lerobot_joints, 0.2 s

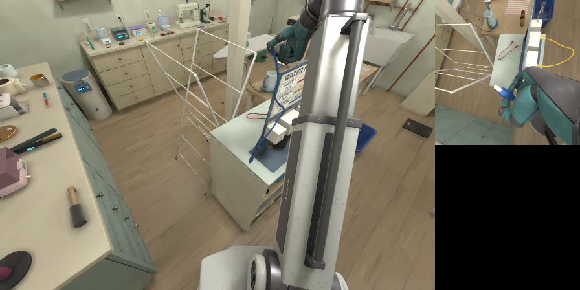R joints 11 134 164 21 -110 80, 606 10 1464, 19 78 -59, 43 -61 -67, 0, tips 18 35 104, 19 60 102, 7 33 70, -8 28 63, -17 31 56. Torso joints 704. Base. Head 0 49. Camera 33 174 1681, 66 0 -75, 0 -100 0
{"j1.pos": 10.6, "j2.pos": 133.7, "j3.pos": 164.4, "j4.pos": 20.8, "j5.pos": -110.4, "j6.pos": 79.6, "grip.pos": 0, "thumb_x.pos": 18.4, "thumb_y.pos": 34.8, "thumb_z.pos": 104.3, "index_x.pos": 19.5, "index_y.pos": 59.8, "index_z.pos": 102.2, "middle_x.pos": 6.9, "middle_y.pos": 32.6, "middle_z.pos": 69.8, "ring_x.pos": -8.0, "ring_y.pos": 28.4, "ring_z.pos": 63.2, "little_x.pos": -17.1, "little_y.pos": 31.0, "little_z.pos": 55.7, "t1.pos": 704.3, "forward.pos": 0.0, "left.pos": 0.0, "turn_left.pos": 0.0, "pan.pos": 0.0, "tilt.pos": 48.7}

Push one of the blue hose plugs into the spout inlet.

{"j1.pos": 10.7, "j2.pos": 133.7, "j3.pos": 164.7, "j4.pos": 21.0, "j5.pos": -110.5, "j6.pos": 79.6, "grip.pos": 0, "thumb_x.pos": 20.0, "thumb_y.pos": 45.7, "thumb_z.pos": 98.5, "index_x.pos": 21.0, "index_y.pos": 50.8, "index_z.pos": 96.4, "middle_x.pos": 6.9, "middle_y.pos": 32.7, "middle_z.pos": 69.8, "ring_x.pos": -7.7, "ring_y.pos": 28.8, "ring_z.pos": 61.3, "little_x.pos": -16.2, "little_y.pos": 31.0, "little_z.pos": 56.3, "t1.pos": 704.4, "forward.pos": -9.5, "left.pos": -30.7, "turn_left.pos": 0.4, "pan.pos": 0.0, "tilt.pos": 48.6}
